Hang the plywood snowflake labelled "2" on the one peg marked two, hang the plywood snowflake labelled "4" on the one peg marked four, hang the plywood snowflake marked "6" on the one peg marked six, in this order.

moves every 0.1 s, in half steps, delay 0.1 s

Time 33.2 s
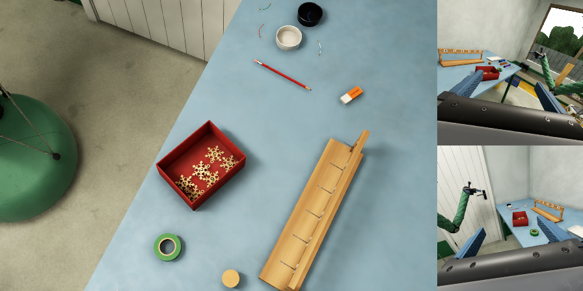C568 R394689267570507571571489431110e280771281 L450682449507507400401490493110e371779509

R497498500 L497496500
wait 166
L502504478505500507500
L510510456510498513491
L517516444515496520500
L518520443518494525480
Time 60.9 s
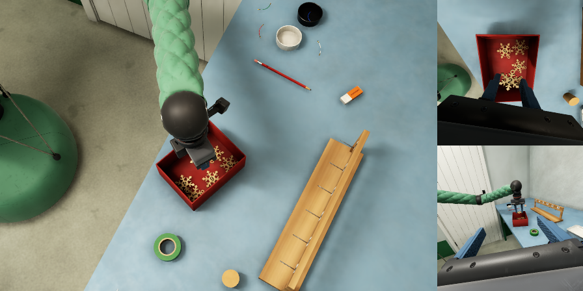C568 R394689267570507571571489431110e279771281 L489734340508600499549495413041e455707460

hold
hold
hold
hold
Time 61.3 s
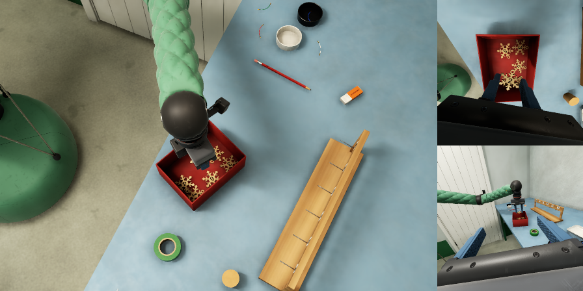C568 R394689267570507571571489431110e279771281 L489734340508600499549495413041e455707460

hold
hold
hold
hold
hold
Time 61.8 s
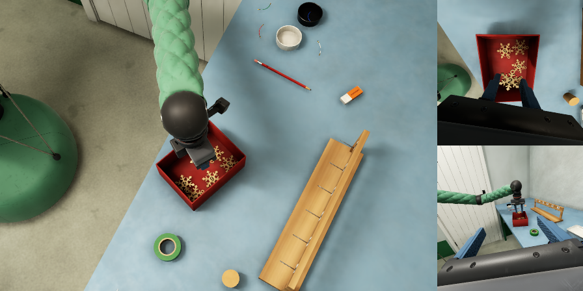C568 R394689267570507571571489431110e279771281 L489735340508600499549495413041e455707460

hold
hold
hold
hold
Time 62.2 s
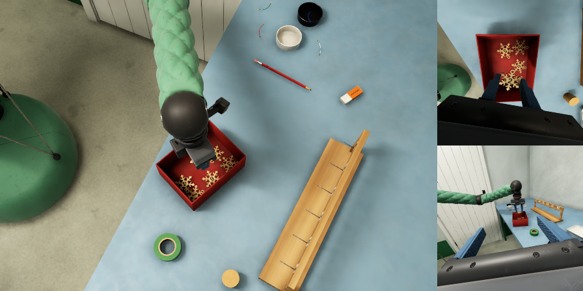C568 R394689267570507571571489431110e279771281 L489735340508600499549495413041e455707460

hold
hold
hold
hold
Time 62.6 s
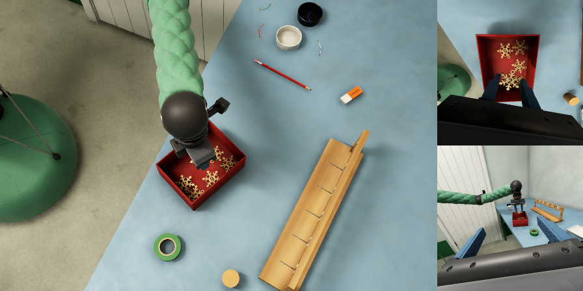C568 R394689267570507571571489431110e279771281 L489735340508600499549495413041e455707460

hold
hold
hold
hold
hold
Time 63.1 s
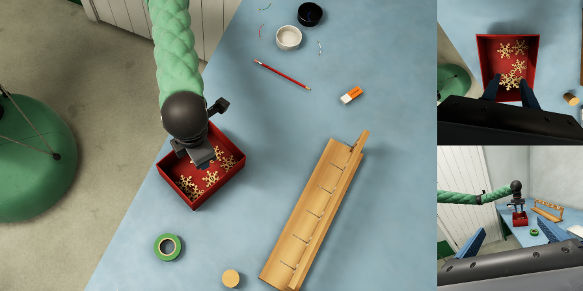C568 R394689267570507571571489431110e279771281 L489734340508600499549495413041e455707460

hold
hold
hold
hold
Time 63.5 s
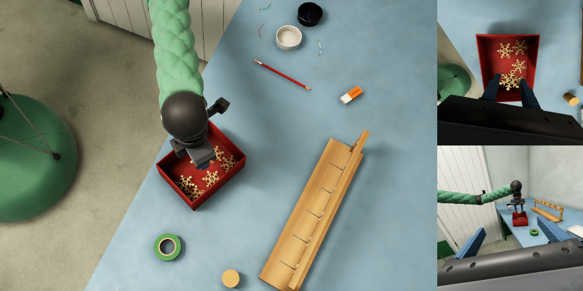C568 R394689267570507571571489431110e279771281 L489734340508600499549495413041e455707460

hold
hold
hold
hold
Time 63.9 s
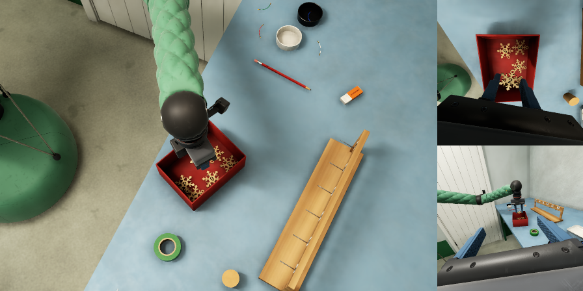C568 R394689267570507571571489431110e279771281 L489734340508600499549495413041e455707460

hold
hold
hold
hold
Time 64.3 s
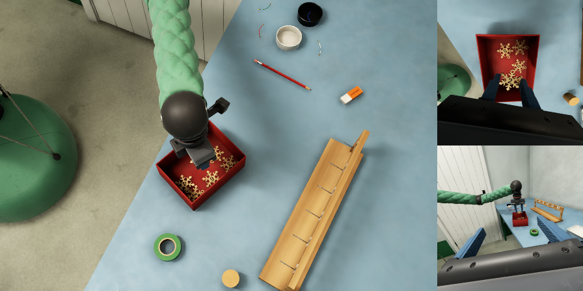C568 R394689267570507571571489431110e279771281 L489734340508600499549495413041e455707460

hold
hold
hold
hold
hold
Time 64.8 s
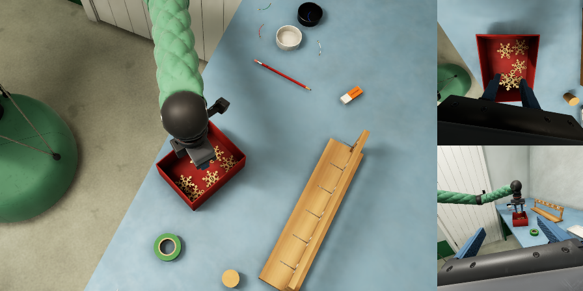C568 R394689267570507571571489431110e279771281 L489735340508600499549495413041e455707460

hold
hold
hold
hold
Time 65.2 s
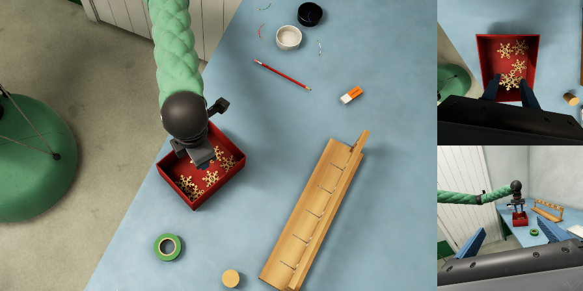C568 R394689267570507571571489431110e279771281 L489735340508600499549495413041e455707460

hold
hold
hold
hold
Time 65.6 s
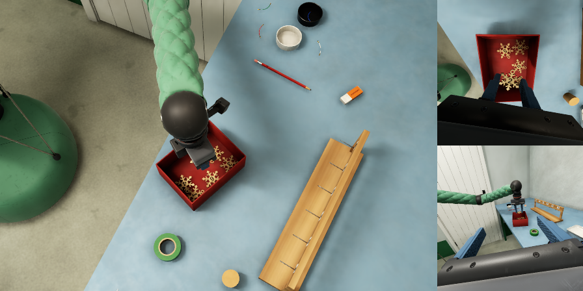C568 R394689267570507571571489431110e279771281 L489735340508600499549495413041e455707460

L505482497497506495500
L514470493495512488500
L523468488491518482500
L530478486491524480500
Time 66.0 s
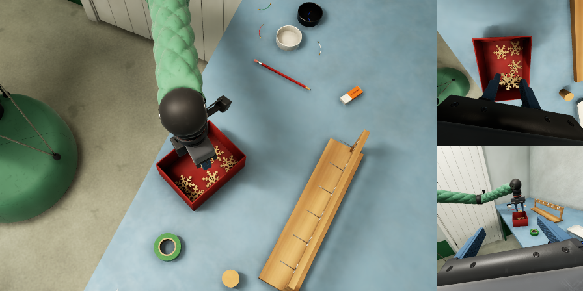C568 R394689267570507571571489431110e279771281 L491731338513599496543491410041e456706461

L535488482492526475500
L539492480492526472500
L541498479493526471500
L542500480493526471500
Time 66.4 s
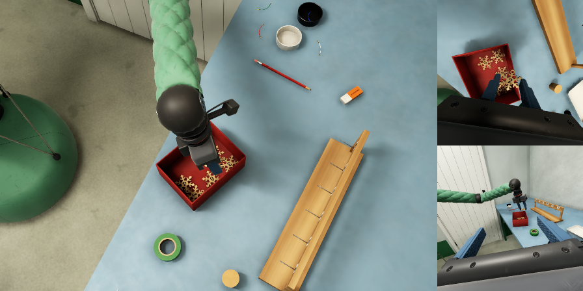C568 R394689267570507571571489431110e279771281 L499729334529595486523479405041e456703462

L543502479494526469500
L542502480496526471500
L543504479497524469500
L545506477495524468500
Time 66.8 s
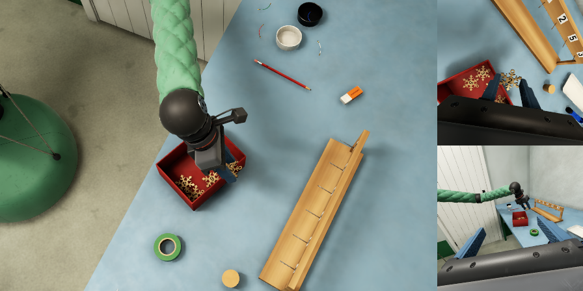C568 R394689267570507571571489431110e279771281 L509730330544586476500474403041e457703464

L546508476498524467500
L545506477499522466500
L545506477499522466500
L545508477501520467500
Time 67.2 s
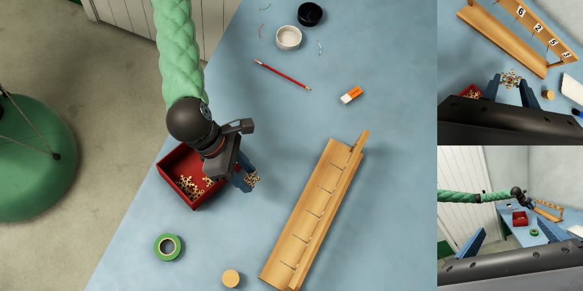C568 R394689267570507571571489431110e279771281 L519732324559574467478476406041e456703465

L546506476502518466500
L544506474504518464500e499506476
L542506477504516467500e499506476
L541504479503514471500e499508473
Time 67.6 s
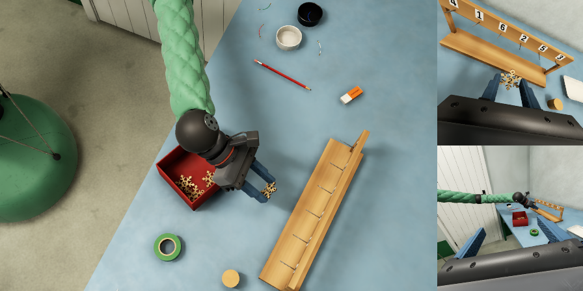C568 R394689267570507571571489431110e279771281 L529734319570559460460486409041e456704464

L539504480503510474500e498510470
L535502482503508477500e500502469
L525500482502506481500e511464470
L518498484500504487500e525418466
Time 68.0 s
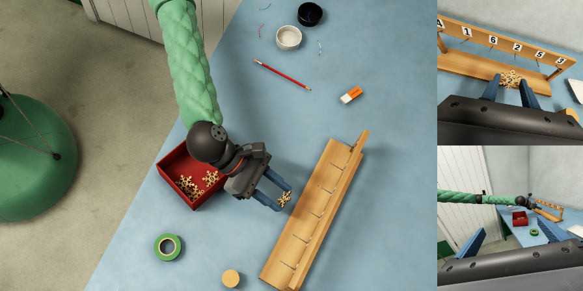C568 R394689267570507571571489431110e279771281 L537736314576547456452496412041e456705460

L519496490502504491500e528394466
L521498494501502496500e518418466
L519500495501500498500e508462462
L511502496
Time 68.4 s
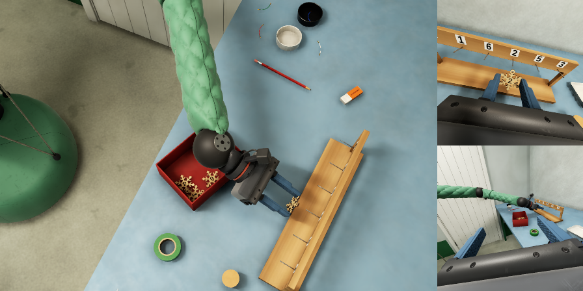C568 R393689267570507571571489431110e279771281 L541736312578542454450499413041e461686457

hold
hold
hold
L499496502
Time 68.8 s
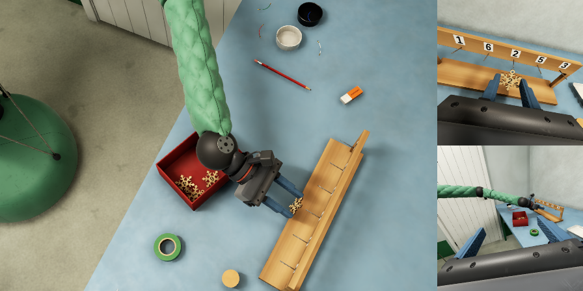C568 R394689267570507571571489431110e279771281 L542737311578543455450500413041e461685455

hold
L498496499
hold
hold
hold
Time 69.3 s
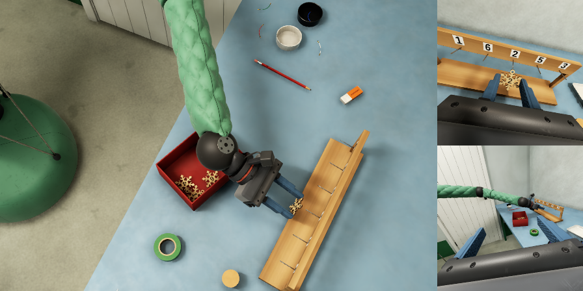C568 R394689267570507571571489431110e279771281 L543737311578543455450500413041e461685455

hold
hold
hold
hold
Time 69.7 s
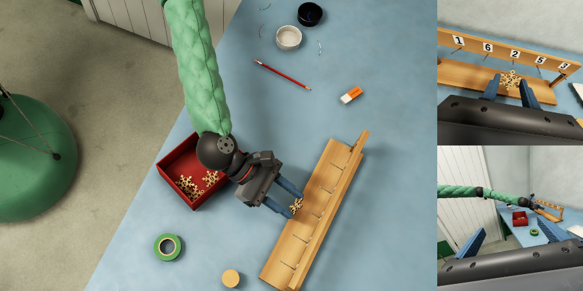C568 R394689267570507571571489431110e279771281 L543737311578542455450500413041e461685455

hold
hold
hold
hold
hold
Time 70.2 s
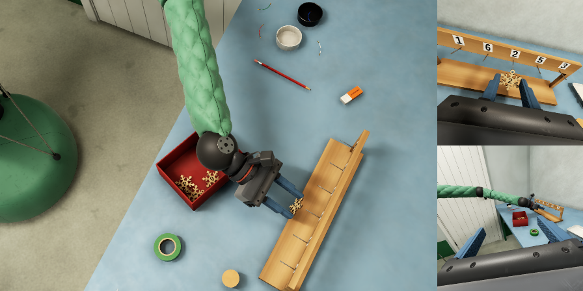C568 R394689267570507571571489431110e279771281 L543737311578542455450500413041e461685455

hold
hold
hold
hold
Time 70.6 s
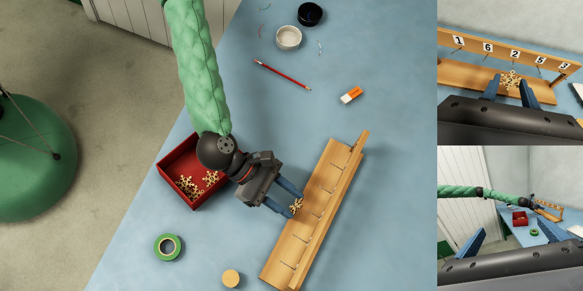C568 R394689267570507571571489431110e279771281 L543737311578542455450500413041e461685455

hold
hold
hold
hold
hold
